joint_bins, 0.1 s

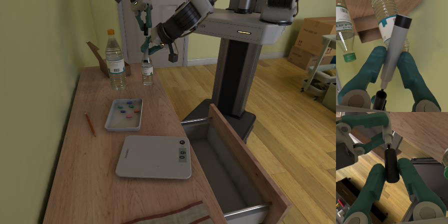R joints 12 18 -4 114 47 50 135, 474 -191 454, 27 48 -83, 3 -87 -49, 15. L joints 1 55 32 84 42 32 39, 528 -142 387, 9 -76 -64, 82 -30 49, 14. Torso joints 557. Camera 1074 334 627, -66 -47 -58, -58 82 1

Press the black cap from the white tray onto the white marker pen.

127 130 129 128 129 126 128 0 128 128 128 128 128 128 128 0 128
